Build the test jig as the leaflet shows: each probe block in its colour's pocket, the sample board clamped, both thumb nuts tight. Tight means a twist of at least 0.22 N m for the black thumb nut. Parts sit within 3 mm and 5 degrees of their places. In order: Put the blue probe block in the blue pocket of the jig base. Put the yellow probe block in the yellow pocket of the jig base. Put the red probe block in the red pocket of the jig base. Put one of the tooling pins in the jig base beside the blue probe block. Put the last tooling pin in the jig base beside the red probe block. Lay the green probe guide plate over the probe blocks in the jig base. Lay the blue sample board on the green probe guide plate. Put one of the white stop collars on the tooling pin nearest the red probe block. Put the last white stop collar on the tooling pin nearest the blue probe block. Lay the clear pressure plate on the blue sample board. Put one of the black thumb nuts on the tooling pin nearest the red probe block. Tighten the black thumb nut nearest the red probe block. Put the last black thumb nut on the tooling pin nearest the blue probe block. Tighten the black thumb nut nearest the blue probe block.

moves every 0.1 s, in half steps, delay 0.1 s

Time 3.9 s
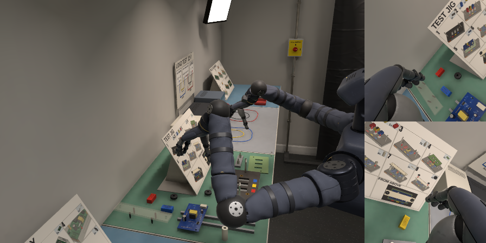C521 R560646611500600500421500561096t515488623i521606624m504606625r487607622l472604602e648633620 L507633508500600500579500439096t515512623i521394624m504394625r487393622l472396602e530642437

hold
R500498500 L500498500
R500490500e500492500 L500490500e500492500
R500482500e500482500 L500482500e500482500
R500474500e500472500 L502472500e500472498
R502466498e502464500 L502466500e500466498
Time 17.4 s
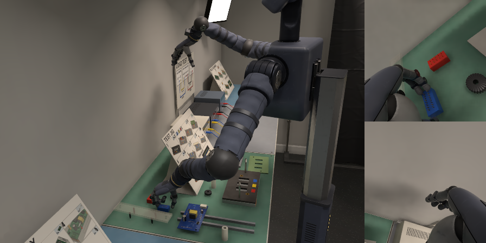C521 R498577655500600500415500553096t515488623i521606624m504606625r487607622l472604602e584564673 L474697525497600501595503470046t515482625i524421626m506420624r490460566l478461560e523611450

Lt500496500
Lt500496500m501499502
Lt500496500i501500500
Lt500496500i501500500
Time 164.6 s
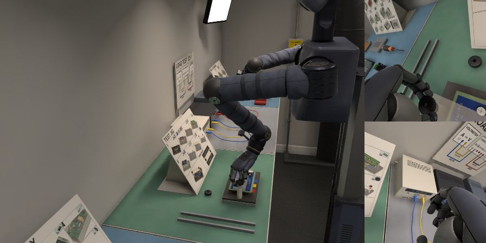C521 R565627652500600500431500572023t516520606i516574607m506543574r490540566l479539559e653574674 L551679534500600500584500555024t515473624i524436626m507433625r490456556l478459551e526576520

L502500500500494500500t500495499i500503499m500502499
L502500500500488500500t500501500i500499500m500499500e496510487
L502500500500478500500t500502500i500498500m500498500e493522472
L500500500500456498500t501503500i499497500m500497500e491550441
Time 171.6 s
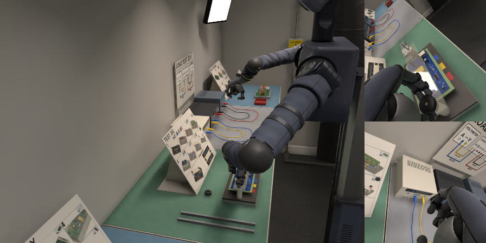C521 R565627652500600500431500572023t516520606i516574607m506543574r490540566l479539559e653574674 L552679534500600500450500414024t515472624i523434625m506433625r490458556l478458551e542599442

L500500500500596500500
L500500500498606500500e453504585
L500500500498612500500
L500500500500614500500
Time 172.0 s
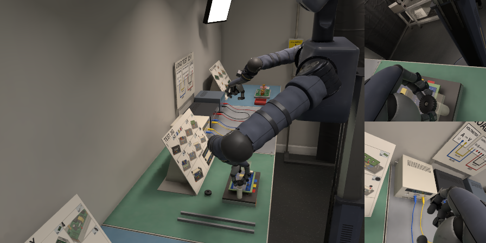C521 R565627652500600500431500572023t516520606i516574607m506543574r490540566l479539559e653574674 L552679534500600500407500463024t515472624i523434625m506433625r490458556l478458551e535599454

L500500500500614500500e468496604
L500500500498614500500
L500500500498614500500
L500500500500614500500e485486591
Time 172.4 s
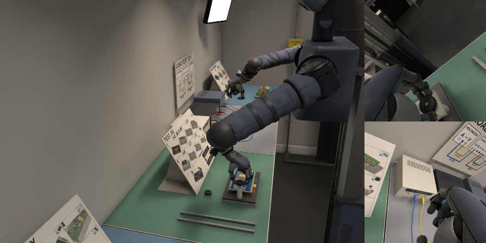C521 R565627652500600500431500572023t516520606i516574607m506543574r490540566l479539559e653574674 L551680534500600500411500545024t515473625i523434625m506433625r490458556l478458551e528599476

L500500500500614500500
L502500500500612502500
L502500500500612502500
L502500500500612500500e496472562
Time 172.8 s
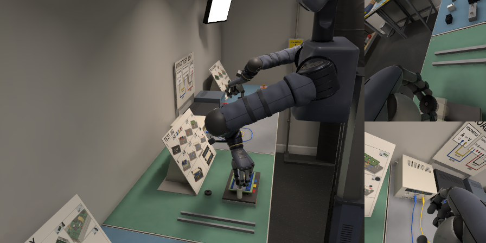C521 R565627652500600500431500572023t516520606i516574607m506543574r490540566l479539559e653574674 L552680534500600500474499597024t515473625i523434625m506433625r490458556l478458551e526596493

L500500500498612500500t499486496i499506499r500499500
L502500500498612500500
L502500502500602500500e498464544
L504500503500582500500e501442567
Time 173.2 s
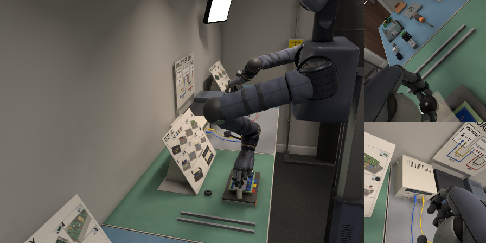C521 R565627652500600500431500572023t516520606i516574607m506543574r490540566l479539559e653574674 L552680534500600500555500584024t515472624i523434625m506433625r490457556l478458551e525590505

L502500500500554500500e505438570
hold
L502500500500504500500
hold
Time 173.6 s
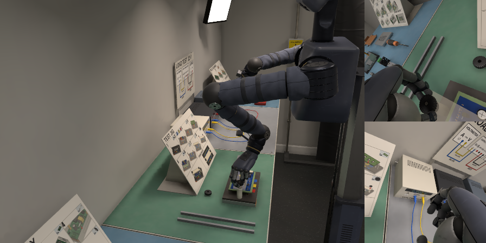C521 R565627652500600500431500572023t516520606i516574607m506543574r490540566l479539559e653574674 L552680534500600500579500562024t515472624i523433625m506433625r490457556l478458551e526580516

hold
Lt500493498i500503499m500504498
L500500500500496500500t500499500i500499500m500500501
L500500500500488500500t500501500i500498500m500498500e499514485
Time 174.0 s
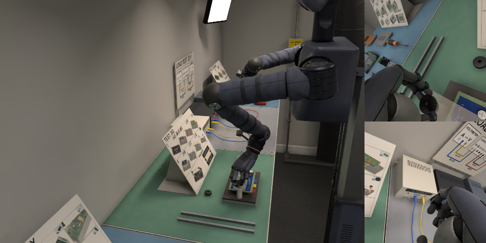C521 R565627652500600500431500572023t516520606i516574607m506543574r490540566l479539559e653574674 L552680534500600500579500562025t515473624i524433625m506433625r490457556l478458551e526580516

L500500500500478500500t500503500i500497500m500497500e496530467
L500500500500456500500t500504500i500497500m500497499e496548446
L498500498500432500500t500505500i500496500m500496500r500501502l500501501
L498500498500410500500m500498500r500500504l500500503
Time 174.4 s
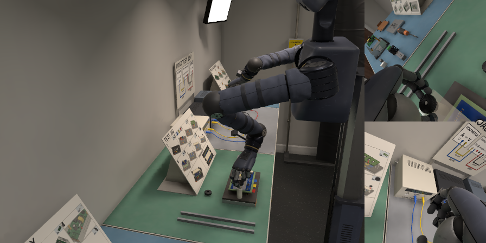C521 R565627652500600500431500572023t516520606i516574607m506543574r490540566l479539559e653574674 L552679534500600500561500579032t514476624i524429625m506429625r490457556l478458551e525586509

L498498500500396500500i500499500r500501504l500501503
L500498500500388500500t501501500l501502506
L498500498500388500500r500503504
L498500498502388500500r500502504l500500503
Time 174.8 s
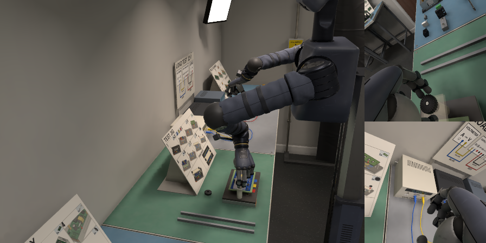C521 R565627652500600500431500572023t516520606i516574607m506543574r490540566l479539559e653574674 L552679534499600499487501599037t515479624i524428625m506427625r490458561l478460556e525593500

L498500498502388500500r500501505l500500502
L500498498502388498500r500500502e505512422
L500498498500388498500r500500502
L500498498500388500500
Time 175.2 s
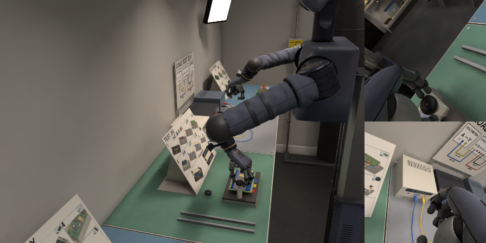C521 R565627652500600500431500572023t516520606i516574607m506543574r490540566l479539559e653574674 L551679534500600500418500557037t515479624i524428625m506427625r490460565l478461559e526597484

L500500498502388500500e521504400
L500500498502390500500
L502500498502390500500
L502500498502388502500
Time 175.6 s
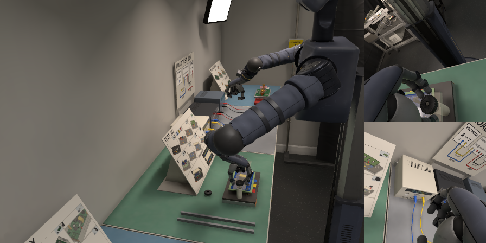C521 R565627652500600500431500572023t516520606i516574607m506543574r490540566l479539559e653574674 L551679534500600499403500477037t515479624i524428625m506427625r490460566l478461559e530599464

L502498498502390502500e542490408
L504498501502398500500
L506498501502406500500e560518430
L506498503504412501500e584546435
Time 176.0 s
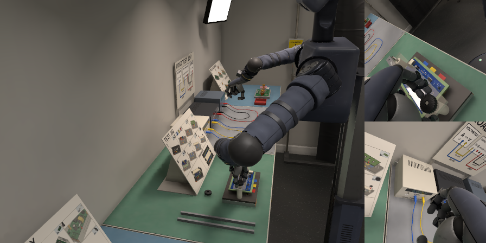C521 R565627652500600500431500572023t516520606i516574607m506543574r490540566l479539559e653574674 L551679533501600499448499414037t515479624i524428625m506427625r490460566l478461559e539597445

L506500501502416502500e589552448
L504500501502416502500
L504498503502412502500
L503498505500408502500
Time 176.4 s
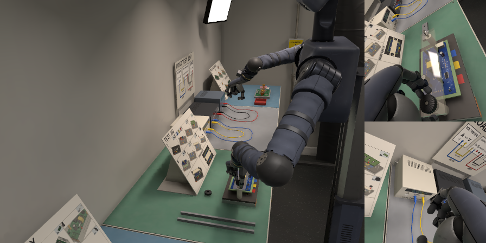C521 R565627652500600500431500572023t516520606i516574607m506543574r490540566l479539559e653574674 L552679533502600500510499400037t515479624i524428625m506427625r490460566l478461559e556607434

L501498506499400504500
L499498504499392504500
L501496504499388504500
L501496504499386504500e612590587
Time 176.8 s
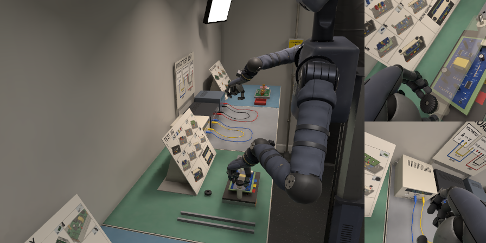C521 R565627652500600500431500572023t516520606i516574607m506543574r490540566l479539559e653574674 L552679533502600500576499434037t515479624i524428625m506427625r490460566l478461559e577623435

L501496504499386504500
L499498504497386504500
L499498504498386502500e580554637
L499496504498386502500
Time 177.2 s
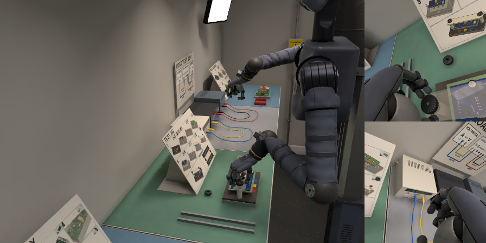C521 R565627652500600500431500572023t516520606i516574607m506543574r490540566l479539559e653574674 L552679534501600501597499523037t515479624i524428625m506427625r490460566l478461559e604642463

L501494504498398502500
L501496504498418502500e526510607
L499498504498446500500
L500502502498476500500
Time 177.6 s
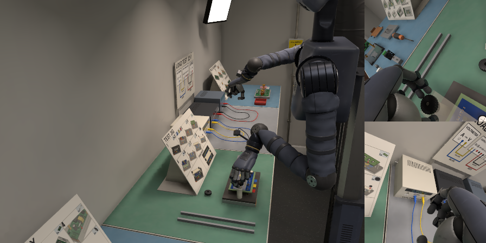C521 R565627652500600500431500572023t516520606i516574607m506543574r490540566l479539559e653574674 L552679534500600501569500573037t515479624i524428625m506427625r490460566l478461559e610645482

hold
L500502500
hold
hold
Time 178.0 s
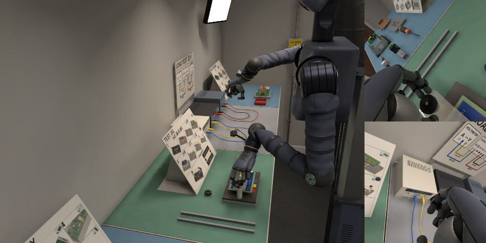C521 R565627652500600500431500572023t516520606i516574607m506543574r490540566l479539559e653574674 L552680534500600500564500576037t515479624i524428625m506427625r490460566l478461559e611645486

hold
Lt500495500i500505500m501505500
hold
Lt500495500i500505500m500505500
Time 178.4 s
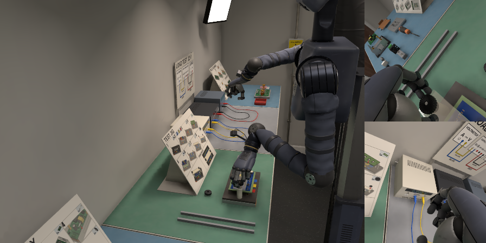C521 R565627652500600500431500572023t516520606i516574607m506543574r490540566l479539559e653574674 L552680534500600500565500576032t515476624i524430626m506430625r490460566l478461559e611645486

Lt500496500i500506500m500505500
Lt500501500i500501500m500506500
Lt500496499i499503499m500502499r500500499l501500500
Lt501490497i499505498m500504497r500500497l501500498
Lt501485496i499507498m499506497
L500498500500516500500t501490498i499505499m500504499r500500497l501500497
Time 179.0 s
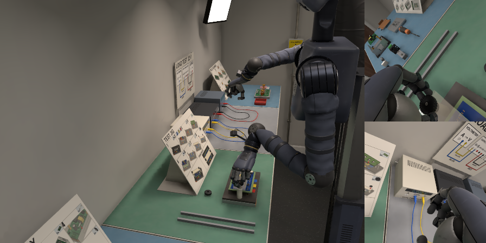C521 R565627652500600500431500572023t516520606i516574607m506543574r490540566l479539559e653574674 L552680534500600500565500576026t515474624i524433625m506433625r490460565l479461559e611645486

L500498500500548500500m500504499r500500497
L500500498502578500500r500500497l501500498e472492401
L500500498502600500500r500500497l500500498
L500500498500610500500
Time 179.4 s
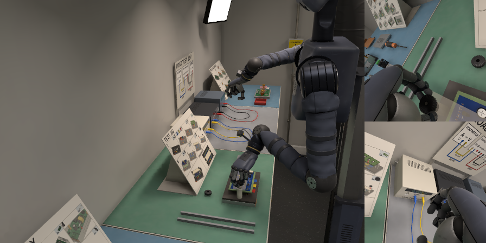C521 R565627652500600500431500572023t516520606i516574607m506543574r490540566l479539559e653574674 L552680534500600500585500552025t516473624i524433626m506433625r490460561l479461556e608644475

L500500500500614500500t500490497i499507498m500505498r500499497l500500498e424452365
L500500500502614500500t499488497l500499498
L500500500502614498500t499487497i499508498m500506498r500499498l500499498
L502498500500614498500r500499498e387414409
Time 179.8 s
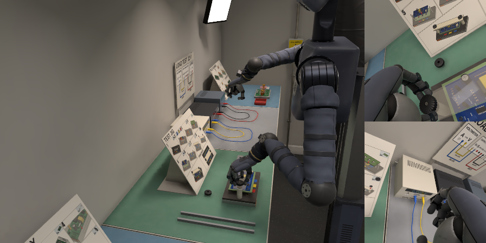C521 R565627652500600500431500572023t516520606i516574607m506543574r490540566l479539559e653574674 L552680534500600500596500472025t516473624i523433625m506434625r490460558l479460553e593635447

L502498498500614498500l500499499
L500500498502610498500r500499499l500499499
L500500498502602498500
L500500498502596498500
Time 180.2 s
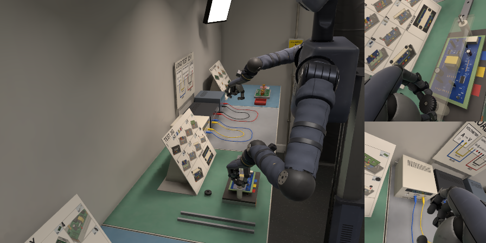C521 R564627652500600500431500572023t516520606i516574607m506543574r490540566l479539559e653574674 L552680534500600499543499410025t515473624i524433625m506433625r490459556l478459551e569617433

L500500498500590498500r499498499
L498500500500586498500
L498500500500586498500
L498500500500592498500
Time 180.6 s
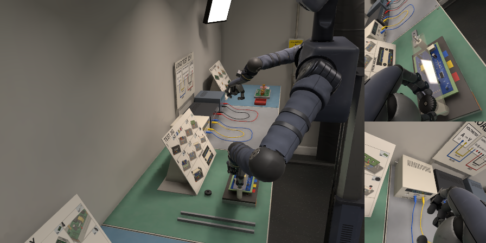C521 R565627652500600500431500572023t516520606i516574607m506543574r490540566l479539559e653574674 L552680534500600500477500403025t514473624i524433625m506433625r490457556l478458551e549603437

L498500500500600500500
L500500500498608500500
L500500500498612500500e449504594
L500500500498614498500
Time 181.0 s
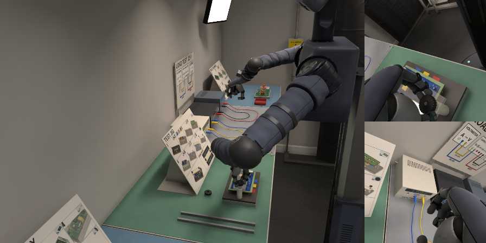C521 R565627652500600500431500572023t516520606i516574607m506543574r490540566l479539559e653574674 L552680534499600500418499442025t515473624i524433625m506433625r490457556l478458551e538602450

L500500500500614500500
L500500500500614500500e468496602
L500500500500614500500
L500500502498614500500e477482599
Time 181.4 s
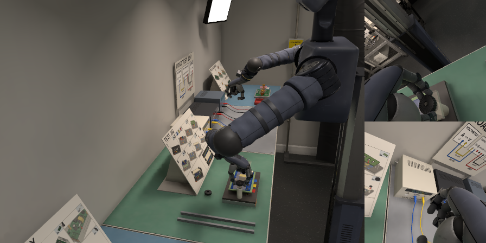C521 R564627652500600500431500572023t516520606i516574607m506543574r490540566l479539559e653574674 L551680534500600500403500523025t515473624i524433625m506433625r490457556l478458551e530602471

L502500502498614502500e482476594
L502500500500614502500
L502500500500612500500
L502500500500612500500
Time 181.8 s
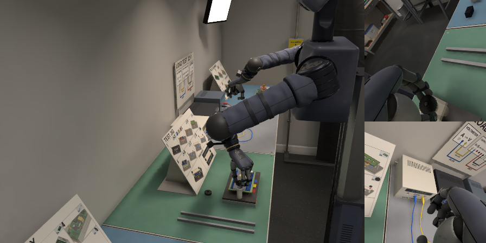C521 R565627652500600500431500572023t516520606i516574607m506543574r490540566l479539559e653574674 L551680534500600500453500588025t515473624i524434625m506434625r490457556l478458551e526598491

L502500500500612500500
L502500500500614500500
L502500500500608500500
L504500503500590500500e494450554
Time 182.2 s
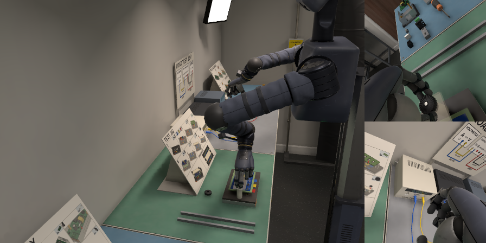C521 R565627652500600500431500572023t516520606i516574607m506543574r490540566l479539559e653574674 L552680534500600500535500594025t515473624i524434625m506434625r490457556l478458551e526593502

L502500500500566500500e498430575
L502500500500534500500
L502498500500510500500
hold
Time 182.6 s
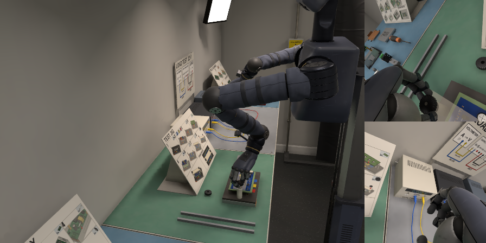C521 R565627652500600500431500572023t516520606i516574607m506543574r490540566l479539559e653574674 L552680534500600500576500565025t515473624i524433625m506434625r490457556l478458551e525582513

hold
L500500500500498500500t500491498i499505499m500504499
L500500500500496500500t500497500i500501500m500501500
L502500500500490500500t500501500i500499500m500499500e498508489
